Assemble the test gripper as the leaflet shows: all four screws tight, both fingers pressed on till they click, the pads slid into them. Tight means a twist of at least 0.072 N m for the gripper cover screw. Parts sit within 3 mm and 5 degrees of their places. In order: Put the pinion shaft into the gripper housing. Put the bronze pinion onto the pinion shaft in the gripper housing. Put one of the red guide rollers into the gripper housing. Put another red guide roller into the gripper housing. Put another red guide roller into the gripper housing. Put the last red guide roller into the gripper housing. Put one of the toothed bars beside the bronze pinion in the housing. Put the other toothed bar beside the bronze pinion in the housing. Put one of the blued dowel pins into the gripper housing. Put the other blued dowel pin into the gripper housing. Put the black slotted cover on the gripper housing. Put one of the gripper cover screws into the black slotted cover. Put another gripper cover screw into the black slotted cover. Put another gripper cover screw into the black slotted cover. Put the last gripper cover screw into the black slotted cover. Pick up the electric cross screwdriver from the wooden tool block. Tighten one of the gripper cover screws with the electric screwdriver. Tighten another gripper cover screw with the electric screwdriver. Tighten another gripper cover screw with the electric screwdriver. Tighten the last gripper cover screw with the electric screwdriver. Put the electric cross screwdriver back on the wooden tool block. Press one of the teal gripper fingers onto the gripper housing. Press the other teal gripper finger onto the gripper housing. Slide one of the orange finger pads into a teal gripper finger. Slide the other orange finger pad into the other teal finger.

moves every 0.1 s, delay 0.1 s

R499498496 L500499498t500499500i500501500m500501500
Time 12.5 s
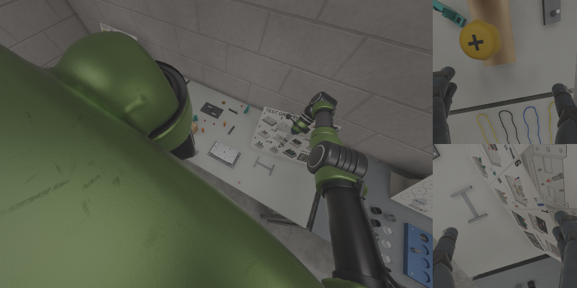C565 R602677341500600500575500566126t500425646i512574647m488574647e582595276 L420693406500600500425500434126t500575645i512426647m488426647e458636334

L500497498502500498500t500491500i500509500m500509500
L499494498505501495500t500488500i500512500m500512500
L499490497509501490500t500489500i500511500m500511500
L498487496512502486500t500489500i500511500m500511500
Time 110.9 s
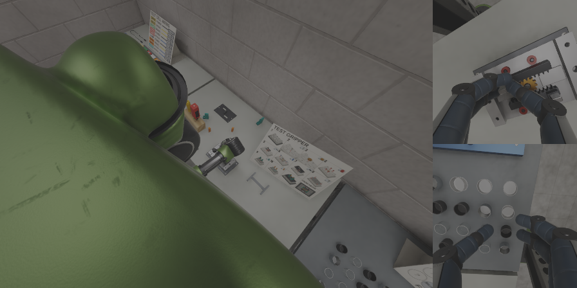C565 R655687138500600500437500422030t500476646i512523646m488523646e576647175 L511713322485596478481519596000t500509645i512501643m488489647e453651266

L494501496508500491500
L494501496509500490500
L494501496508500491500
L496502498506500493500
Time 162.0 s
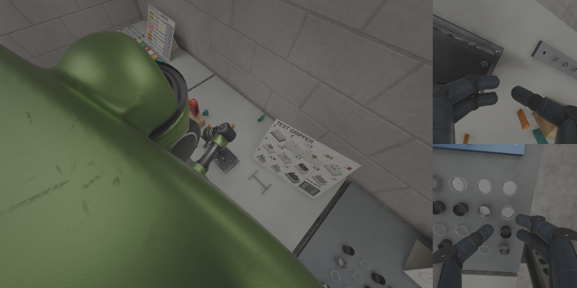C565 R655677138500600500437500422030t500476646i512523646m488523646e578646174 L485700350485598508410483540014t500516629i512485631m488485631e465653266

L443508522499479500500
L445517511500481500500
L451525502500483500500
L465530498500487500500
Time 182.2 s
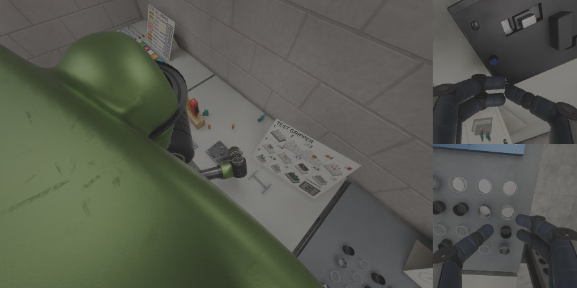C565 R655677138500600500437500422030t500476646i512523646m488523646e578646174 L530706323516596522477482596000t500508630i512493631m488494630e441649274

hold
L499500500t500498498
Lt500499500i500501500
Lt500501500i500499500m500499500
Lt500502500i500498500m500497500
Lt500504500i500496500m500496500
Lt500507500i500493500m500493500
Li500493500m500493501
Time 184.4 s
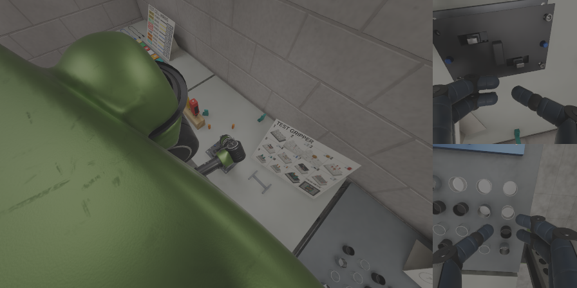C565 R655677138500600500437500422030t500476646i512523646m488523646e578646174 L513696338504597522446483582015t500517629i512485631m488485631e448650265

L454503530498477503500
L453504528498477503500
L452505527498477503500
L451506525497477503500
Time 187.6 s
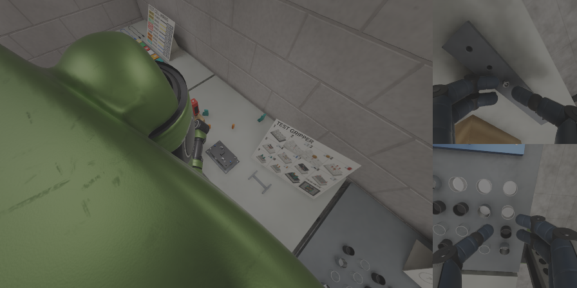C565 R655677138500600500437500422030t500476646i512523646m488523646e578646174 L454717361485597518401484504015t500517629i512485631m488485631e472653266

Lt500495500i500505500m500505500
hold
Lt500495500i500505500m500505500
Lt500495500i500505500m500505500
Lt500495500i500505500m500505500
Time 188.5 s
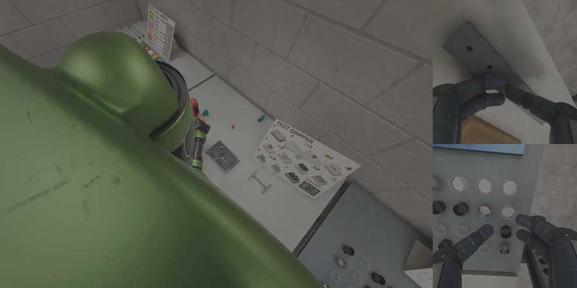C565 R655677138500600500437500422030t500476646i512523646m488523646e578646174 L454717361485597518401484504000t500508629i512493630m488493630e472653266

Lt500497498i500503499m500502499
Lt500498499
hold
Lt500500501i500500499
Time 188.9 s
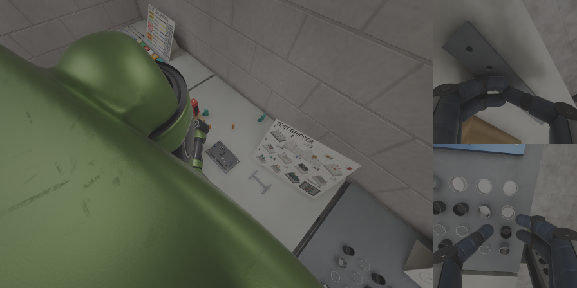C565 R655677138500600500437500422030t500476646i512523646m488523646e578646174 L454717361485597518401484504000t500505628i512495630m488495629e472653266

Lt500505501i500496500m500496501
Lt500509501i500491501m500491501
Lt500510501i500490501m500490501
hold
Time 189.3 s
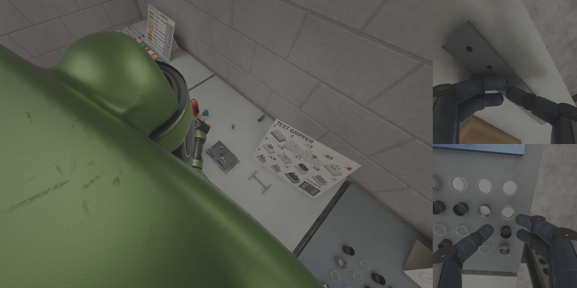C565 R655677138500600500437500422030t500476646i512523646m488523646e578646174 L454717361485597518401484504007t500513629i512489630m488488630e472653266

hold
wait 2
L499498501
L499494501
L499490501
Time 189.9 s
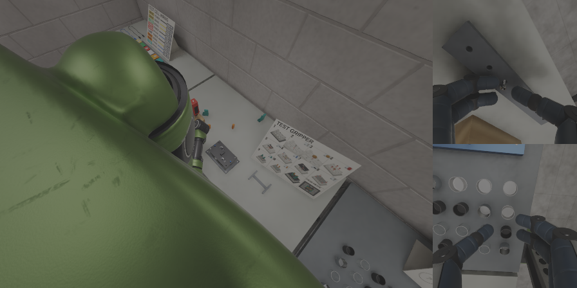C565 R655677138500600500437500422030t500476646i512523646m488523646e578646174 L454717361485597518401484504015t500516629i512485630m488485631e472653266

L499489500
L499491500
L499494500
hold
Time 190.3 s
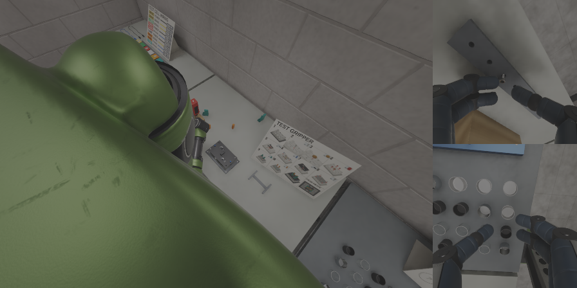C565 R655677138500600500437500422030t500476646i512523646m488523646e578646174 L454713361485597518401485504015t500516629i512485630m488485631e472653266

hold
hold
L499501501495500500500
L499501502490500500500
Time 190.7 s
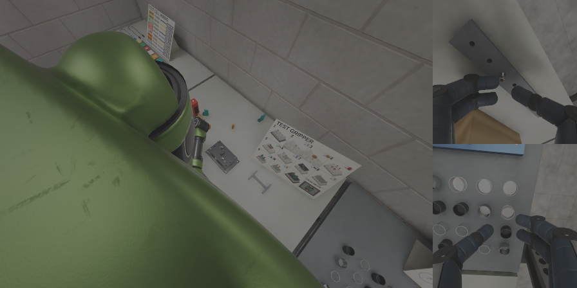C565 R655677138500600500437500422030t500476646i512523646m488523646e578646174 L454713361485598516401484504015t500516629i512485630m488485631e472653266

L499501503487500500500
L499502502487500501500
L499501502491500501500
hold
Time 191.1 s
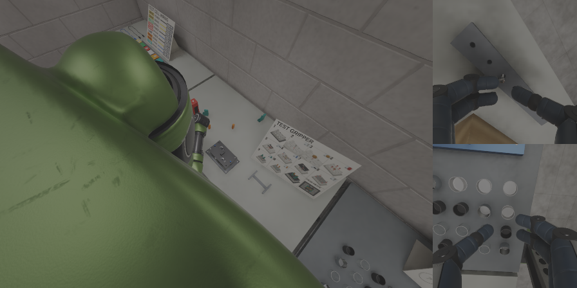C565 R655677138500600500437500422030t500476646i512523646m488523646e578646174 L454713362485599503401484506015t500516629i512485630m488485631e472654272

hold
hold
L499501500498499501500
L499502501496499502500
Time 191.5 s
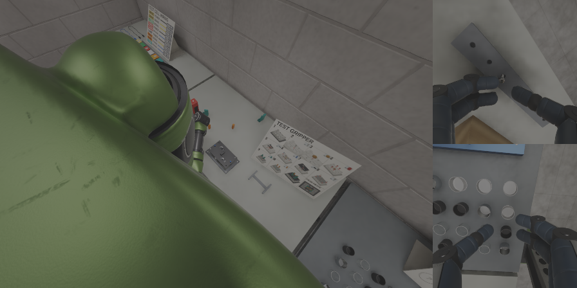C565 R655677138500600500437500422030t500476646i512523646m488523646e578646174 L454713362484599500402484506015t500516629i512485630m488485631e473654275

L500502501495500503500
L500502501494500503500
L500502501494500504500
L500501502494500504500
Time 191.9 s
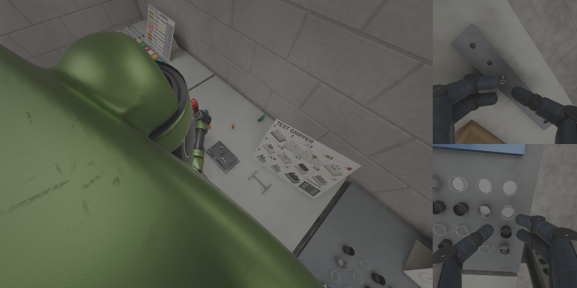C565 R655677138500600500437500422030t500476646i512523646m488523646e578646174 L454714362480598493402480507015t500516629i512485630m488485631e473655279

L500502501494500504500
L500502501494500503500
L500502501494500503500
L500503501494500503500
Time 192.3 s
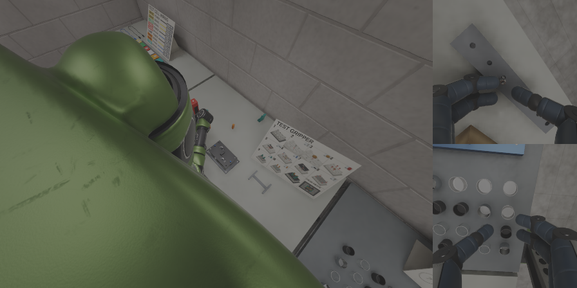C565 R655677138500600500437500422030t500476646i512523646m488523646e578646174 L454715362475596486403476509015t500516629i512485630m488485631e473655284

L500507501
L499511500497500502500
L499510500
hold
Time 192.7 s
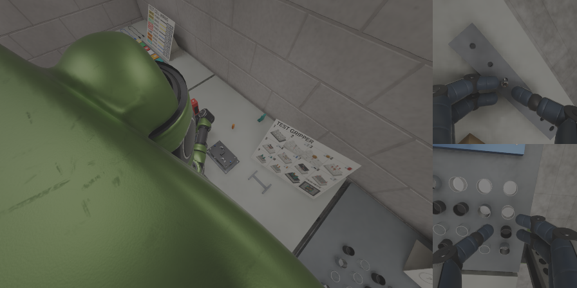C565 R655677138500600500437500422030t500476646i512523646m488523646e578646174 L455718362473594482404474510015t500516629i512485630m488485631e474655287

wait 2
Lt500496500i500504500m500504500
Lt500495500i500505500m500505500
Lm500505500
Lt500495500i500505500m500505500
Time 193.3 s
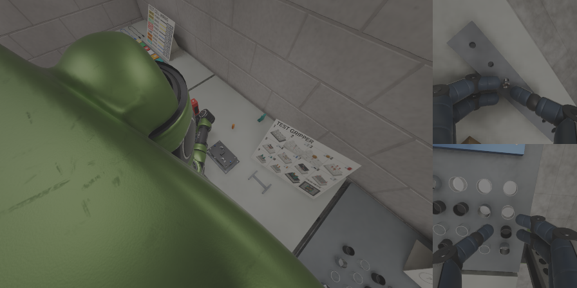C565 R655677138500600500437500422030t500476646i512523646m488523646e578646174 L455718362472594482404474510008t500513629i512488631m488488631e474654287

Lt500495500i500505500m500505500
Lt500495500i500505500m500505500
Lt500496500i500505500m500505500
Lt500499499i500501499m500500499
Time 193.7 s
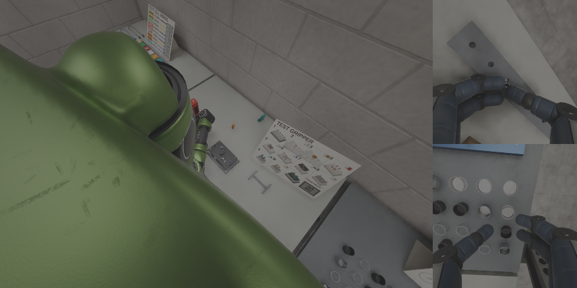C565 R655677138500600500437500422030t500476646i512523646m488523646e578646174 L455718362472594482404474510000t500508630i512492631m488493631e474654287

Lt500498498i500502498m500500499
Lt500498497i500502497
Lt500497499i500504498m500501500
hold
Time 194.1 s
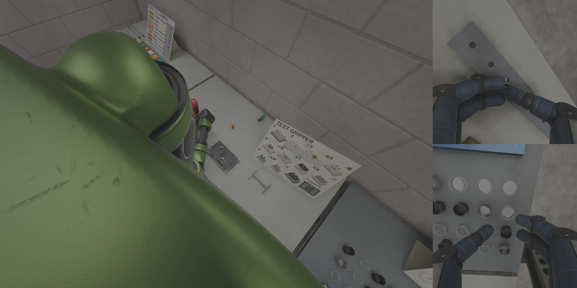C565 R655677138500600500437500422030t500476646i512523646m488523646e578646174 L455718362472594482404474510000t500508629i512491631m488494630e474654287

Lt500498500
L499498500
L499497501
L499497501
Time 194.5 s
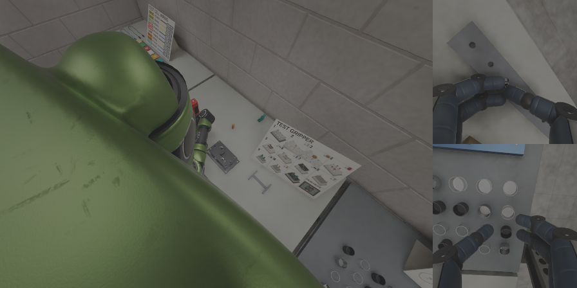C565 R655677138500600500437500422030t500476646i512523646m488523646e578646174 L455718362472594482404474510000t500508630i512492631m488495630e474655287

hold
hold
Lt500498499i500501500
Lm500501500
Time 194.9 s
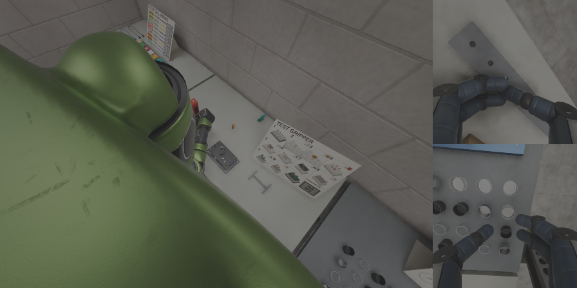C565 R655677138500600500437500422030t500476646i512523646m488523646e578646174 L455717363472594482404474510000t500506629i512495630m488495630e474654287

hold
Lt500502500i500498500m500498500
Lt500507500i500493500m500493500
Lt500510501i500490501m500490501
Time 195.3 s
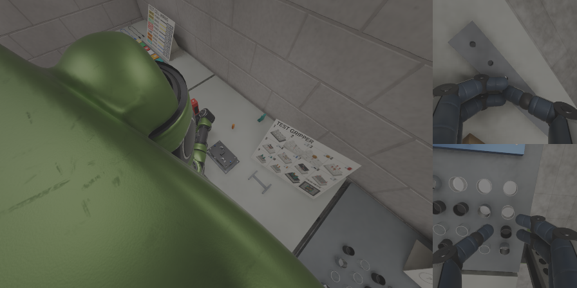C565 R655677138500600500437500422030t500476646i512523646m488523646e578646174 L455717363472594482404474510000t500507629i512494630m488494630e474654287

Lt500509501
hold
hold
hold
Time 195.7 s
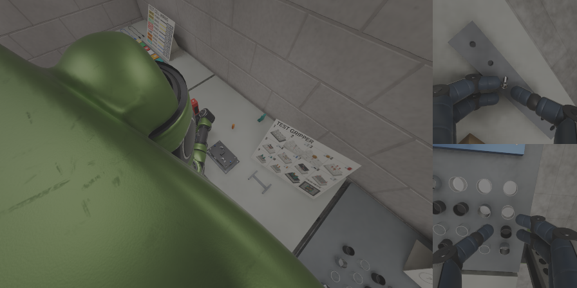C565 R655677138500600500437500422030t500476646i512523646m488523646e578646174 L455717363472594482404474510014t500517630i512485631m488485631e474654287

L499499499
L499493499
L498488499
L498490499
hold
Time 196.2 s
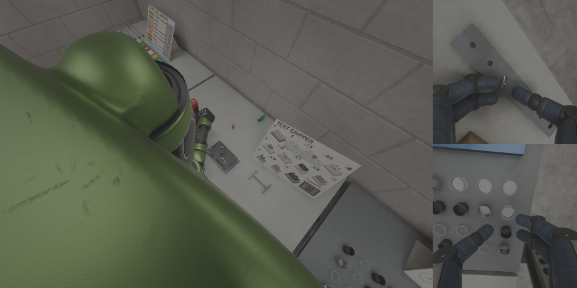C565 R655677138500600500437500422030t500476646i512523646m488523646e578646174 L455714362472594482404474510015t500517630i512485631m488485631e474655286

L499499500
hold
hold
L499499499503500498500
L498499498507500496500
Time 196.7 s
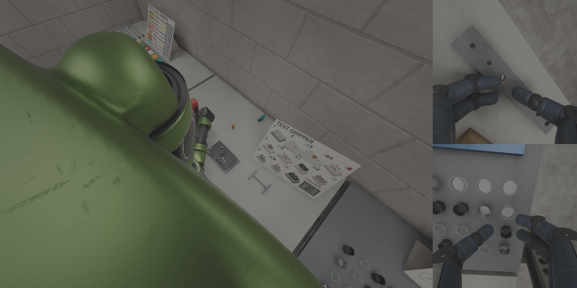C565 R655677138500600500437500422030t500476646i512523646m488523646e578646174 L455714362473594482404474510015t500517630i512485631m488485631e474655286

L497498497510500493500
L496498496512500492500
L496499497512500492500
L497500497510500494500
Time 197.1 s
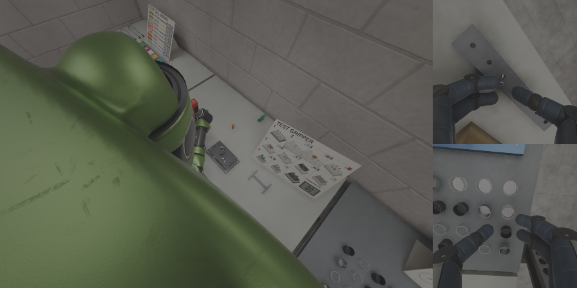C565 R655677138500600500437500422030t500476646i512523646m488523646e578646174 L454713362479597492402480507015t500517630i512485631m488485631e473655280

hold
L499500500503500498500
hold
hold
